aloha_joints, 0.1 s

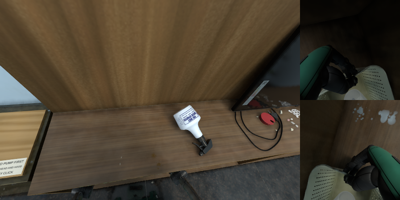R joints 18 7 -15 59 -21 -8 145, 477 -165 176, 62 62 -47, 19 -71 -68, 0, tips 14 39 124, 23 52 126, 6 51 124, -10 43 56, -22 42 51. L joints 19 6 -15 59 -4 -8 127, 482 142 178, 59 -66 -45, -21 -67 71, 1, tips 15 -33 124, 23 -48 125, 6 -50 124, -10 -43 56, -22 -42 51. Torso joints 7. Base. Head -10 25. Camera 307 -16 975, 55 -16 -82, -15 -98 9
[0.332, 0.106, -0.264, 1.027, -0.072, -0.143, 2.225, 0.01, 0.015, -0.033, 0.124, 0.023, -0.048, 0.125, 0.006, -0.050, 0.124, -0.010, -0.043, 0.056, -0.022, -0.042, 0.051, 0.314, 0.125, -0.256, 1.031, -0.372, -0.137, 2.536, 0.00, 0.014, 0.039, 0.124, 0.023, 0.052, 0.126, 0.006, 0.051, 0.124, -0.010, 0.043, 0.056, -0.022, 0.042, 0.051, 0.007, 0.000, 0.000, 0.000, -0.174, 0.438]

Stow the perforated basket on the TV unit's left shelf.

[0.350, 0.110, -0.273, 0.986, -0.061, -0.119, 2.225, 0.00, 0.020, -0.054, 0.117, 0.020, -0.040, 0.121, 0.005, -0.043, 0.120, -0.010, -0.043, 0.056, -0.021, -0.041, 0.052, 0.340, 0.118, -0.256, 0.979, -0.371, -0.103, 2.533, 0.00, 0.020, 0.060, 0.115, 0.020, 0.037, 0.118, 0.005, 0.048, 0.122, -0.010, 0.043, 0.056, -0.022, 0.042, 0.051, 0.007, 0.000, 0.000, 0.000, -0.174, 0.438]
